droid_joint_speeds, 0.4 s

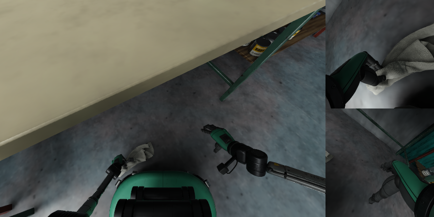R joints 19 80 -52 126 -20 -29 81, 386 -240 382, 4 3 -100, 92 38 5, 96, tips 15 -12 123, 21 106 124, 4 106 126, -13 107 122, -27 101 104. L joints 18 7 -6 38 -33 -13 70, 268 284 53, -28 -14 -95, -81 -50 32, 7, tips 16 -27 126, 23 -49 125, 4 -50 126, -13 -47 122, -28 -88 110. Torso joints 5. Base. Head 0 34. Camera 299 0 960, 42 0 -91, 0 -100 0

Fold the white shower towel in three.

[0.00, 0.01, 0.00, 0.01, 0.00, 0.00, 0.00, 0.00, 0.000, 0.000, 0.000, 0.000, 0.000, 0.000, 0.000, 0.000, 0.000, 0.000, 0.000, 0.000, 0.000, 0.000, 0.000, -0.24, 0.12, -0.14, 0.49, 0.34, -0.24, -0.16, 1.00, 0.000, 0.000, 0.000, 0.000, 0.000, 0.000, 0.000, 0.000, 0.000, 0.000, 0.000, 0.000, 0.000, 0.000, 0.000, -0.001, 0.000, 0.000, 0.000, 0.00, 0.00]
